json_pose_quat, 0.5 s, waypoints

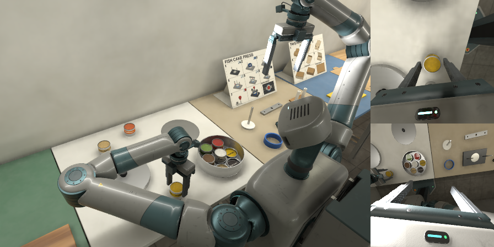R 337 -277 474, 0 0 -100, -34 -94 0, 128. L 392 153 43, 0 0 -100, -98 -17 0, 74. Camera -117 567 882, 60 -51 -61, -62 -78 5
{"right": {"position": [0.337, -0.277, 0.474], "rotation": [0.000, -0.985, 0.173, 0.000], "gripper": 0.128}, "left": {"position": [0.392, 0.153, 0.043], "rotation": [0.001, 0.766, -0.642, -0.002], "gripper": 0.074}}

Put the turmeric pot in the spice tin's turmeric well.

{"left": {"position": [0.392, 0.154, 0.042], "rotation": [0.001, 0.766, -0.642, -0.001], "gripper": 0.032}}
